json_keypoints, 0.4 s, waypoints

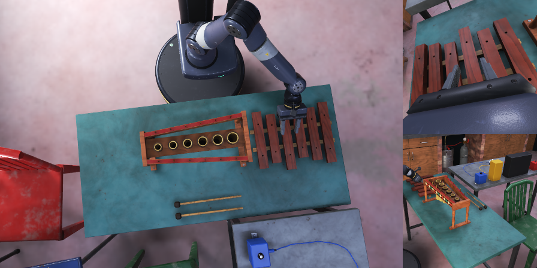R 514 324 70, 75 -1 -66, -1 -100 1, 49. Base. Camera 614 -73 1306, -11 2 -99, 12 99 0
{"arm": {"points": [423.1, 325.3, 149.2, 513.8, 358.9, 70.2, 513.2, 289.6, 70.6]}, "base": [0.0, 0.0, 0.000]}

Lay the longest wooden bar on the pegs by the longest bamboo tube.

{"arm": {"points": [443.6, 324.1, 122.3, 534.3, 358.2, 43.5, 533.8, 288.9, 43.4]}}
